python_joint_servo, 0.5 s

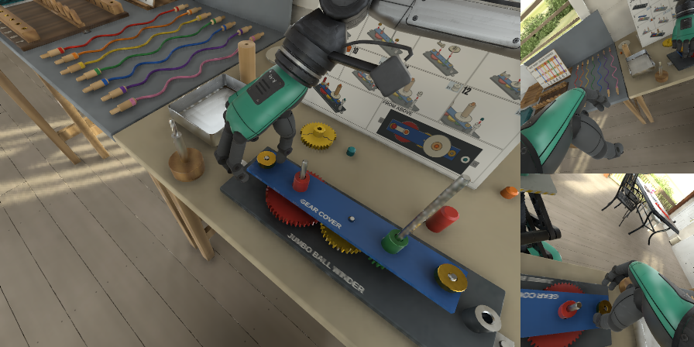R joints 111 37 -88 103 122 -69 -53, 454 2 73, 0 0 -100, -41 91 0, 50, tips 14 10 124, 24 75 125, 6 75 125, -10 40 66, -21 39 59. L joints 123 89 -58 94 111 -103 -9, 421 443 304, -5 -8 -100, -90 44 1, 70, tips 15 -4 124, 24 -89 125, 6 -89 125, -10 -40 66, -22 -39 59. Torso joints 115. Base. Head 0 34. Camera 219 0 354, 61 0 -79, 0 -100 0
right.servo_j([1.934, 0.646, -1.533, 1.791, 2.122, -1.209, -0.922])
right.gripper.move(0.050)
right.move_thumb(0.014, 0.010, 0.124)
right.move_index(0.024, 0.075, 0.125)
right.move_middle(0.006, 0.075, 0.125)
right.move_ring(-0.010, 0.040, 0.066)
right.move_little(-0.021, 0.039, 0.059)
left.servo_j([2.149, 1.561, -1.011, 1.635, 1.930, -1.799, -0.160])
left.gripper.move(0.070)
left.move_thumb(0.015, -0.004, 0.124)
left.move_index(0.024, -0.089, 0.125)
left.move_middle(0.006, -0.089, 0.125)
left.move_ring(-0.010, -0.040, 0.066)
left.move_little(-0.022, -0.039, 0.059)
torso.move(0.115)
base.move(0.000, 0.000, 0.000)
head.move(0.001, 0.601)

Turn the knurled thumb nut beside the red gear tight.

right.servo_j([1.928, 0.559, -1.524, 1.750, 2.117, -1.217, -0.920])
right.gripper.move(0.039)
right.move_thumb(0.017, 0.021, 0.124)
right.move_little(-0.021, 0.040, 0.059)
left.servo_j([2.148, 1.560, -1.012, 1.633, 1.929, -1.798, -0.162])
left.move_middle(0.006, -0.090, 0.125)
left.move_little(-0.021, -0.040, 0.059)
